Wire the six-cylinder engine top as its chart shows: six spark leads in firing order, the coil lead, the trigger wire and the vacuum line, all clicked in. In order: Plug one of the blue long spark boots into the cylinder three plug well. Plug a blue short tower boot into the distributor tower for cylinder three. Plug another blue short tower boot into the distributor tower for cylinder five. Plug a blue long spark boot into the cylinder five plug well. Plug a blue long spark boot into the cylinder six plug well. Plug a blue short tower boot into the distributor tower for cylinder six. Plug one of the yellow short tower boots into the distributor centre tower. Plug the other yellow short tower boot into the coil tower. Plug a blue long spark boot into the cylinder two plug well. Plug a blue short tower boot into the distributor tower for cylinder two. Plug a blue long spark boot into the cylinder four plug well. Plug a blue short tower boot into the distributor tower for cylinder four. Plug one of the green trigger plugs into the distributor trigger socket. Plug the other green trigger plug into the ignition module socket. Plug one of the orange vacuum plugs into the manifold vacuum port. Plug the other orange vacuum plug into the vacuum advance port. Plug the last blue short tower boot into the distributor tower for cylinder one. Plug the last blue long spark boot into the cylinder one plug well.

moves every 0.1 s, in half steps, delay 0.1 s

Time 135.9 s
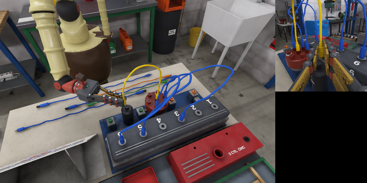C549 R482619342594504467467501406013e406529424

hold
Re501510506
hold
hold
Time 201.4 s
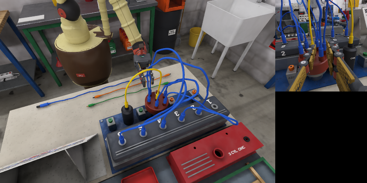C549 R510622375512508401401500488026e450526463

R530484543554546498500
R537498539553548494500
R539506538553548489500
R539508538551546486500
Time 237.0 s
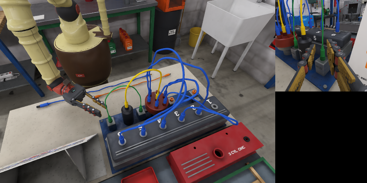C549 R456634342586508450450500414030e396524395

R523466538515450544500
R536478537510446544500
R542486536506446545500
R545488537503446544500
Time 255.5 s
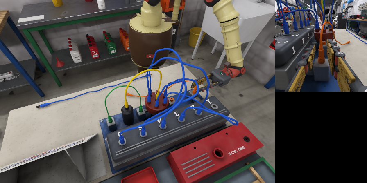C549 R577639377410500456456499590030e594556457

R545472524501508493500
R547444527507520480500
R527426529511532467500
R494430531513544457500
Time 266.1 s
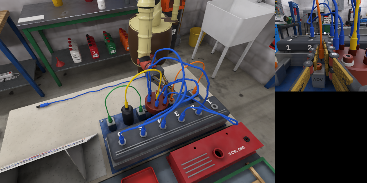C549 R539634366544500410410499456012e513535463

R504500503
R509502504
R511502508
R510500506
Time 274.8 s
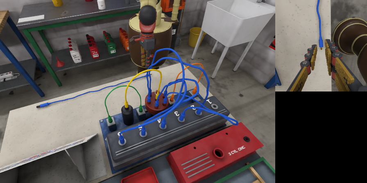C549 R512640425500600501464499593021e519490493

R497518504
Re500508500
R499494503
hold
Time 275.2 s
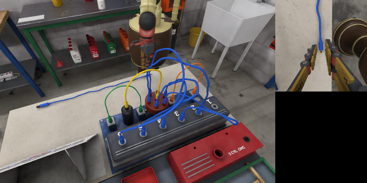C549 R512644425500600500465500594021e519493490

R500502500
R501512502
R501522502
R501528502
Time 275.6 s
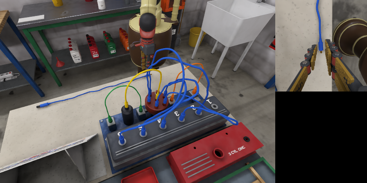C549 R512646425500600500465499594021e519494489

R502532504
R502536504
R502534504
R501530502
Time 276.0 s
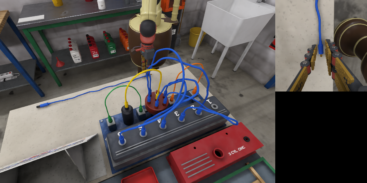C549 R513654425500600501465499594021e519497485

R499524503
R499516503
R499508503
R499502503
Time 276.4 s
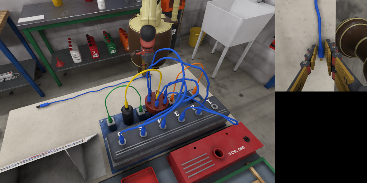C549 R513659425500600501465499594021e518501481

hold
hold
R498498501500498500479
hold
hold
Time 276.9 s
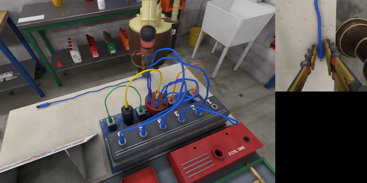C549 R513659425500600501464499593021e518501481

hold
hold
hold
hold
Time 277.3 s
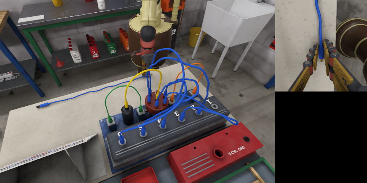C549 R513660425500600501464499593013e518501480

hold
R498484501
R498460501498500501500
R501434497495496512500
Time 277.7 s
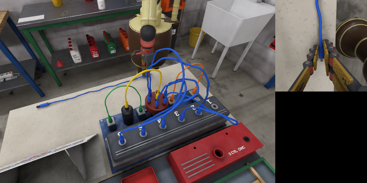C549 R513659425500600500464499593012e518501481

R507420492489490526500
R511420478484484538500
R514430463482482542500
R517444448478482544500
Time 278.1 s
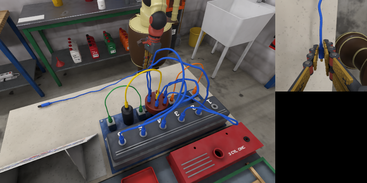C549 R514642422480598491456500590012e524493492

R518452440475482543500
R517456439473482542500
R516456441472482540500
R516458441469482539500
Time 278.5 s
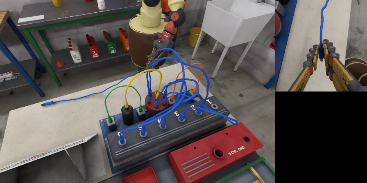C549 R518633409454584471445499583012e532495497

R517458439468480538500
R517458439466480539500
R517458439465480537500
R515460440464480535500
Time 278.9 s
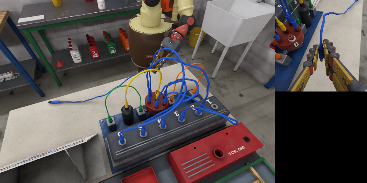C549 R521626397441564451435499576012e538502497

R513460441463480536500
R513464441462480534500
R513468441463480532500
R507482442465482528500
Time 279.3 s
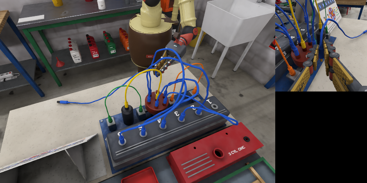C549 R524617382437529428424499566012e543512492

R497502445466484525500
R489522454472486520500
R486538469482490512500
R487532484489494506500
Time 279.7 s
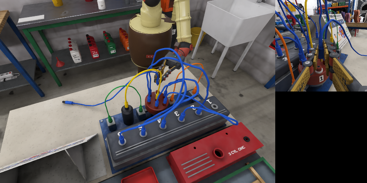C549 R524619371442503418418500558012e544526482

R491516496
hold
hold
hold
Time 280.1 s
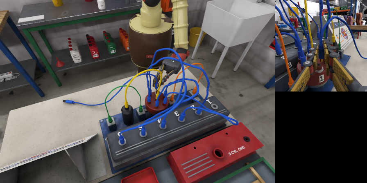C549 R523622369444500417417500556012e544532478

hold
hold
R498498501
hold
hold
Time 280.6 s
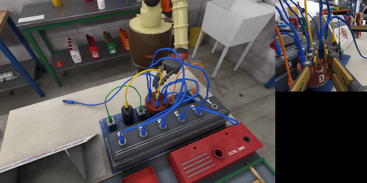C549 R523623369444500417417500556012e544532478

R496496502
hold
R498498501
R504500498
R509500495
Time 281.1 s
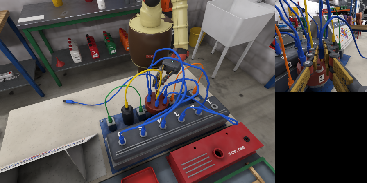C549 R523623369444500417417500556012e544533478

R507504496
R504506498
R500506500
R498506501
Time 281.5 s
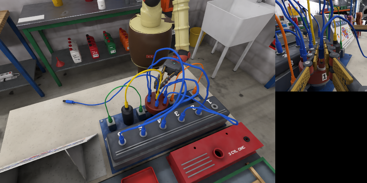C549 R524624368444500417417500556012e545534476

R497508504
R497508504
hold
hold
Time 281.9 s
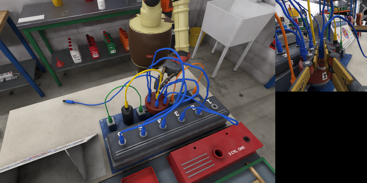C549 R524625368444498417417500556012e545536476

R497502504
R497494504
R498492505
R499490507
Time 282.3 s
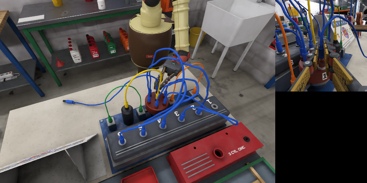C549 R524625368444500417417500556012e545535476

R499494507
R500502504
R499506503
R498506501
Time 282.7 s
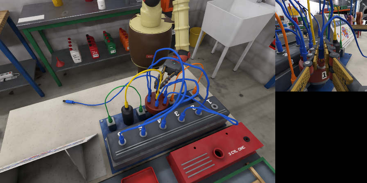C549 R525625368444500417417500556012e545534476

hold
hold
hold
R496508502
R496514502
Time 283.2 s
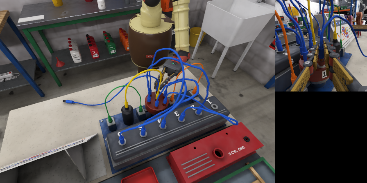C549 R525626368444500417417500556012e546535476

R496520502
R496520502
R496520502
R496510502
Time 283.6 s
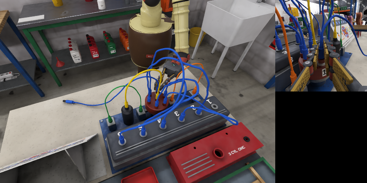C549 R525628368444499417417500556012e546538474

R496502502
R496494502
R496492502
hold
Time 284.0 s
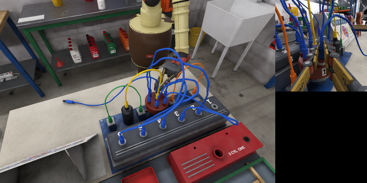C549 R525628368444499417417500556012e546537475

R497492504
hold
R497496504
hold
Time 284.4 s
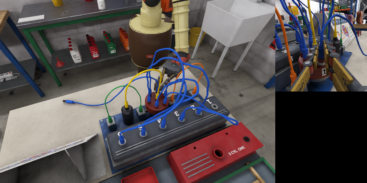C549 R525628368444500417417500556012e546536475

hold
hold
R497496504500500500514
hold
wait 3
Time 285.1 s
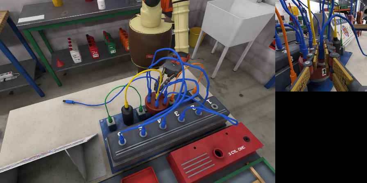C549 R525628368444500417417500556012e546537475

hold
hold
hold
R499496503
R510490519
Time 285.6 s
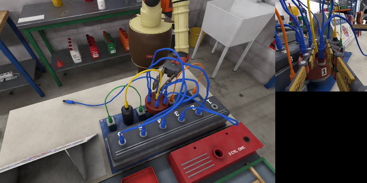C549 R525628368444500417417500556027e546537475

R524482539502502499500
R525458550511514492500
R519432551523526483500
R491430550529538473500
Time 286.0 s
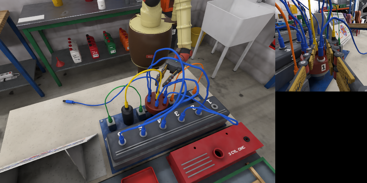C549 R528626374443502418418499557027e548531480

R456450553532548467500
R428468552530554463500
R416478550526556461500
R409484551524556460500
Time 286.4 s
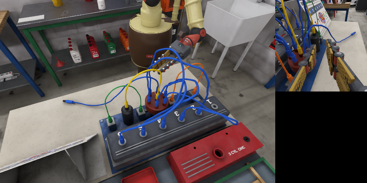C549 R522614386424533445441500581027e546512488

R408484552520556457500
R406486553515556456500
R404486554510556456500
R403486552506556456500
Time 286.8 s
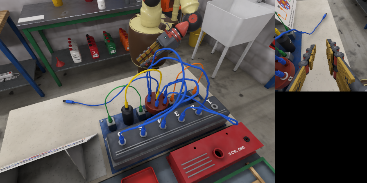C549 R503611396424562482477500597027e536503489

R403486548499558457500e438484495
R405488542496560459500e437492493
R406488537493560463500e440496489
R410490531491560466500e438500486
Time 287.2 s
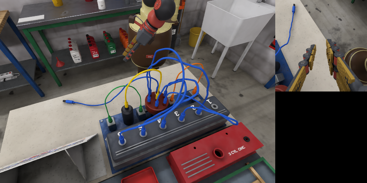C549 R484610406446583510519500598027e523498490

R411492525487560471500
R414494517485562476500
R417492511484564479500
R422494503484564484500
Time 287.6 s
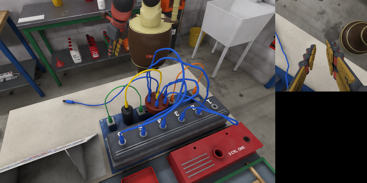C549 R465609412473594520560500580027e510497489

R427496499483564486500
R432498491484566491500
R434498488484568495500
R437498480485568497500
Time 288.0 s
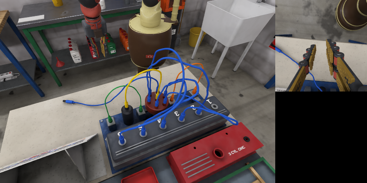C549 R449608411493598517590499543027e498500486

R441498475486566499500
R444498469489566501500
R449498464492568502500
R450500459494568501500
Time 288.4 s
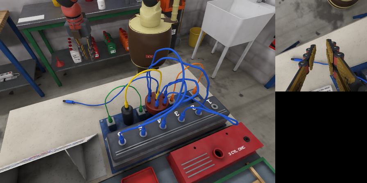C549 R436609405501600509600499494027e489504483

R451500456495568503500
R452500453495570503500
R455500451495570503500
R455500451497568504500
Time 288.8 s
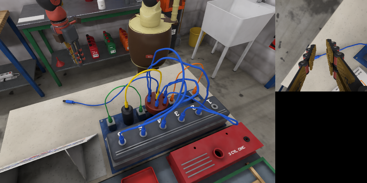C549 R426609397503600505587500451027e481511476

R455500451497568504500
R455502450497570504500
R453502451496570505500
R455506451497568504500e463574452
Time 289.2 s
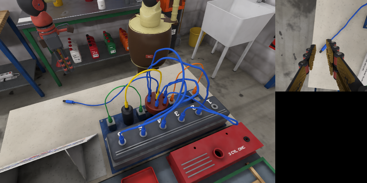C549 R414610384503600502546500411027e473521467

R456514453497568504500e463584449
R464540458497558504500e467588452
R471566468497546504500e473586458
R486576483499528503500
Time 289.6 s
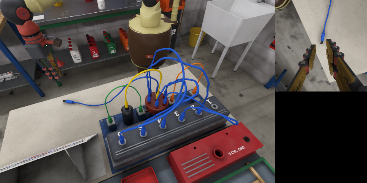C549 R405615374501600500500500400027e466535459

R497564495
R504536503
hold
hold
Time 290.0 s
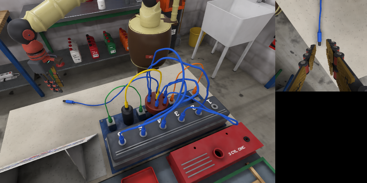C549 R402629371501600501488501401027e464544456

hold
hold
R503498501
R504500503498500501495
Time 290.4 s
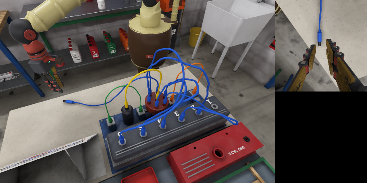C549 R402629372500600500488500401027e464544456

R507510505498502501500
R510520506500504500500
R512534505500506500505
R509542504500506500500
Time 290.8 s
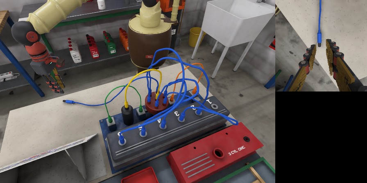C549 R403632372500600500486500401023e465544456

R509550504500504500500
R507556505500504500500
R505558504
R504556503
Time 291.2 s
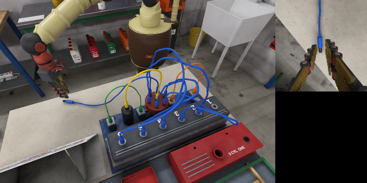C549 R404643372500600500483500401022e464548455

R503550501
R502544504
R502536504
R502530504
